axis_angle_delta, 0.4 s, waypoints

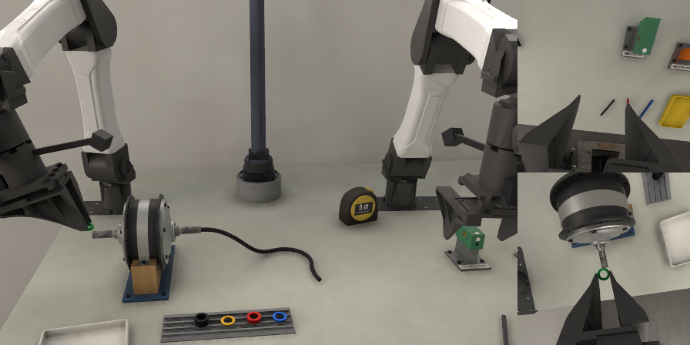R 318 -281 98, -3 30 -95, 100 7 -1, 20. L 397 296 111, -1 -3 -100, 2 100 -3, 75. Camera 1006 -24 438, -93 2 -36, 3 100 0

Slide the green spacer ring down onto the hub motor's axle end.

right position: 0.0 0.2 -0.2; rotation: -0.86 -0.36 0.35 0.7; gripper: 1.9
